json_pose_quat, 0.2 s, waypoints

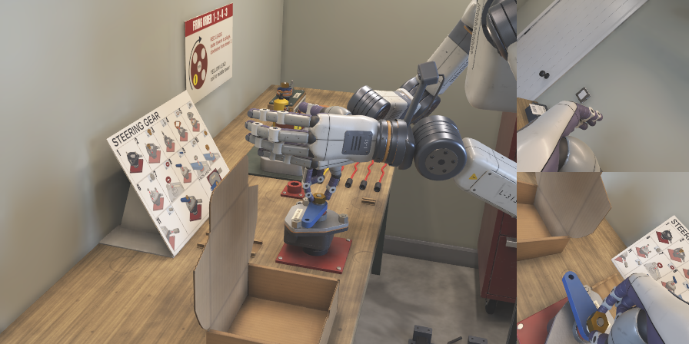R 408 64 147, 0 0 -100, 88 48 0, 11, tips 14 28 124, 16 64 125, 7 44 64, -10 42 57, -22 41 52. L 400 466 458, 91 -40 3, -40 -91 -9, 96, tips 15 12 123, 21 -106 124, 4 -106 125, -13 -107 122, -28 -104 102. Base. Camera 199 1282 725, 25 -88 -39, -96 -29 2
{"right": {"position": [0.408, 0.064, 0.147], "rotation": [0.002, -0.510, -0.860, 0.000], "gripper": 0.011, "thumb": [0.014, 0.028, 0.124], "index": [0.016, 0.064, 0.125], "middle": [0.007, 0.044, 0.064], "ring": [-0.010, 0.042, 0.057], "little": [-0.022, 0.041, 0.052]}, "left": {"position": [0.400, 0.466, 0.458], "rotation": [0.116, 0.675, -0.174, 0.708], "gripper": 0.096, "thumb": [0.015, 0.012, 0.123], "index": [0.021, -0.106, 0.124], "middle": [0.004, -0.106, 0.125], "ring": [-0.013, -0.107, 0.122], "little": [-0.028, -0.104, 0.102]}, "base": [0.000, 0.000, 0.000]}

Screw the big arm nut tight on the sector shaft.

{"right": {"position": [0.408, 0.065, 0.148], "rotation": [0.002, -0.491, -0.871, 0.000], "gripper": 0.000, "thumb": [0.014, 0.027, 0.124], "index": [0.017, 0.065, 0.125], "middle": [0.007, 0.044, 0.065], "ring": [-0.010, 0.042, 0.058], "little": [-0.021, 0.041, 0.052]}, "left": {"position": [0.400, 0.467, 0.458]}}
